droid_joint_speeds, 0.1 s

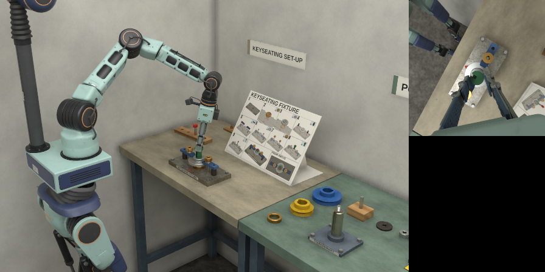R joints -23 54 -58 93 50 74 -4, 509 -93 122, -13 15 -98, 71 70 1, 37. Torso joints 424. Base. Camera -692 -1642 988, 57 72 -39, 78 -62 -1

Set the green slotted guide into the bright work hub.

[0.01, 0.03, 0.03, 0.01, 0.02, -0.04, -0.01, 0.80, 0.000, 0.000, 0.000, 0.00]
